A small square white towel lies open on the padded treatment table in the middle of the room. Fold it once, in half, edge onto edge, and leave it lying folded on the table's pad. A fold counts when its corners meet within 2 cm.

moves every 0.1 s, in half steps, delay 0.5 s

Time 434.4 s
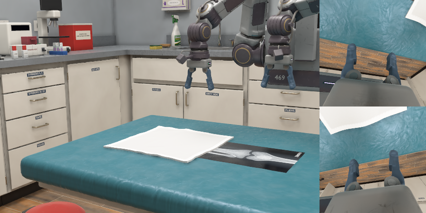C511 R532551598500600500416500554072e582461614 L589547567500600500416500554072e641475545

hold
B501496499
B505486495
B511472491
B515458487
B518449484
B520444482
B520444481
B518447483
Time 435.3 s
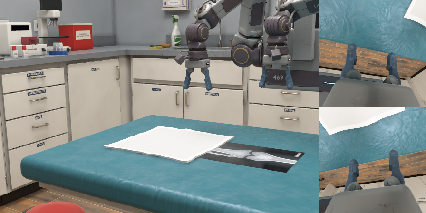C511 R524551601500600500417500556072e576462616 L581547570500600500417500556072e634475546

B516455485
B512467489
B507481493
hold
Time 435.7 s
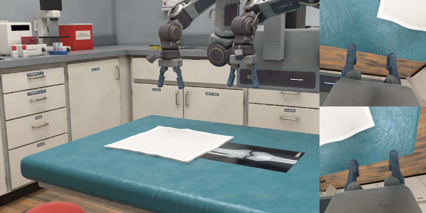C511 R502551612500600500420500560072e553461625 L557547577500600500420500560072e607475552

hold
hold
hold
hold
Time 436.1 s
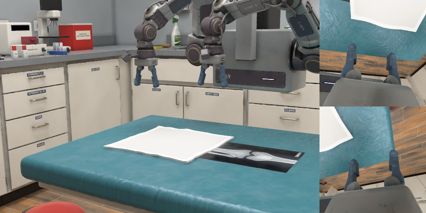C511 R485551620500600500422500562072e537461632 L539547584500600500422500562072e589475557

hold
hold
hold
hold
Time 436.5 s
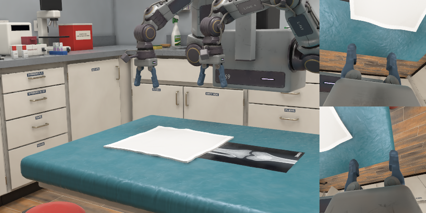C511 R486551620500600500422500562072e538461632 L541547584500600500422500562072e590475557

R505506493500488500496 L504506493500512500496
R511512484500474500486 L507516485500524500486
R520522471500452502500 L513528474498544500500
R524530462500434502480 L517538465498558500476
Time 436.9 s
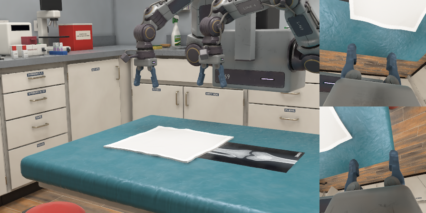C511 R486551620500600500422500562072e538461632 L541547584500600500422500562072e590475557

R529538455500420502500e497506485 L523548458496572499500
R532544451500412502486e487502495 L523554456496580499480
R532548451499410504500e477500502 L523556456496582499500
R532548453497408504482e473504495 L520560459498584500486
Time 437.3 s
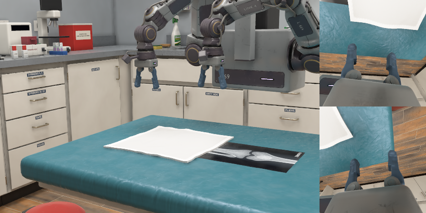C511 R488553618500600500414500552059e538462630 L541549582500600500430500571065e590476555

R531552455497408504500e465506489 L520562461498584500500
R529554457499408504490e463512480 L517564465498584500489
R526556462499412504500e463518472 L516564471496580501500
R520556469500418502500e459520471 L513562478496576501500
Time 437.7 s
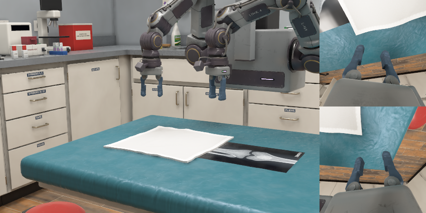C511 R493560610498600500400498504036e536463628 L545558575500600498468502595037e592477551

R515552478498428502500e463522472 L509556484496566499500
R509546485498440502500e471522472 L504548491498556500500
R506534491498454502500e483518474 L501536494498542500500
R503526496500468502500e490514480 L500526498500530500500
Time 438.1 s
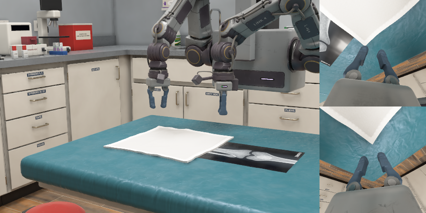C511 R498569603497600498412496452022e530465625 L548569568499600497517503599022e592480548

R500514498500480502500 L500514498500516500500
L500506500
hold
R500500500
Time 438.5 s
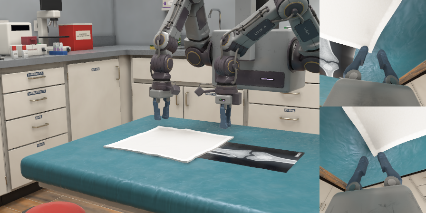C511 R500578599497600496439495421022e525469619 L549578566498600496552505585022e589483547

hold
hold
R502502498 L500502500
R503506496500502500500 L500506500
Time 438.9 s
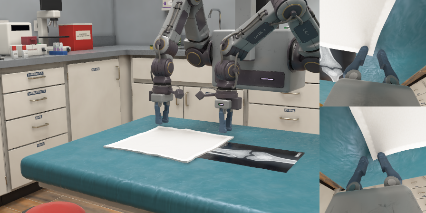C511 R500580599497600496444495417022e524470618 L549580566498600496556505583022e588484547

R505510495 L500510500500502502500
R505510493 L500510500
R505510493500502498500 L500510500
R503512495 L502512502
R500514498 L500514502
R500514500e485508495 L500514500498500500500
R500514500e482506498 L500514500
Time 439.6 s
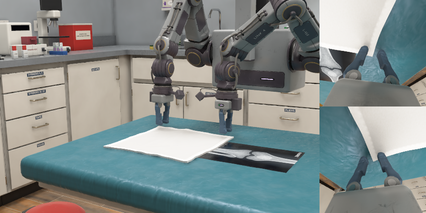C511 R501581599497600496443495418022e524471617 L549581566497600496557505582022e588484547

R500514500e482506498 L500514500
R500500500 L500500500
hold
hold
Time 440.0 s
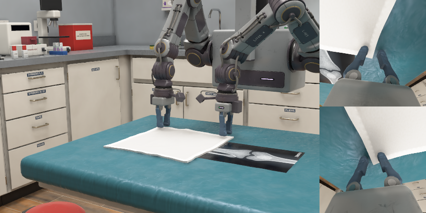C511 R501583598498600496443496418022e523472615 L549583566497600496557505582022e587486547

hold
hold
hold
hold
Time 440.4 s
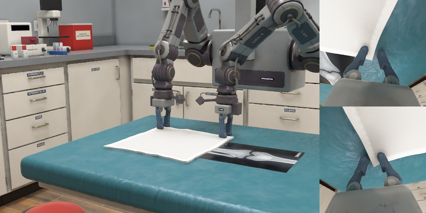C511 R501583598498600496443495418022e521472616 L549583566497600495557506582021e586486547

R500502500 L500502500
R500504500500500500478 L500504500500500500478
hold
hold
R502504500
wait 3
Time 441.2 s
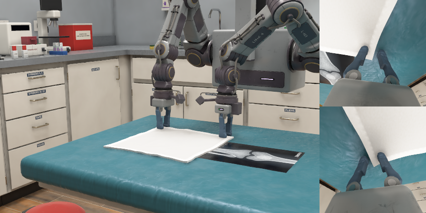C511 R501584598498600496443495418017e521472616 L549584566497600495557506582021e586486547

hold
hold
hold
R502500502 L502500500
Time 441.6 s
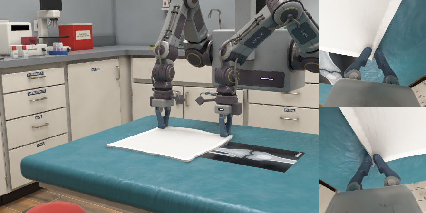C511 R501584597498600496443495418002e521472616 L549584566497600495557506582005e586486547

R500488498 L500488498
R497472495e520486512 L497474493
R492458488e525478519 L492460488
R489452485e524478523 L489452485
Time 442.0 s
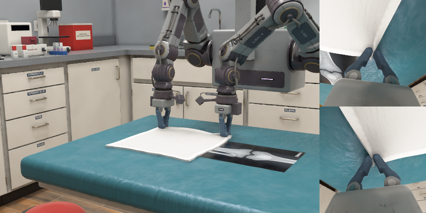C511 R501584597498600496442495418002e521472616 L549584566497600495557506582002e586486547

R491464486e515484519 L492464488
Re506492511
hold
hold
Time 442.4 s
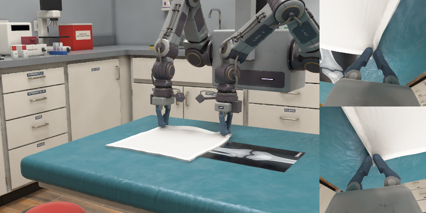C511 R501580597498600496442495418002e523470618 L549580565497600495557506582002e588484547

R500500500
hold
R497488495 L495488495
R489464485 L489466484
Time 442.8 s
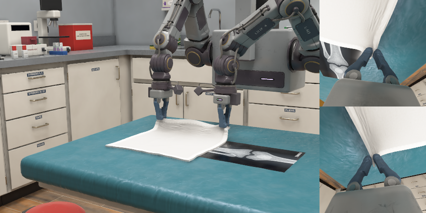C511 R499575595498600496442495418002e525468620 L548576564497600495557506582002e590481547

R474436466 L476438467
R460416445 L464418446
R446412424 L449416427
R433422407500500502500 L436426410502502500500
R425446397 L429450398
R418474390 L424476391
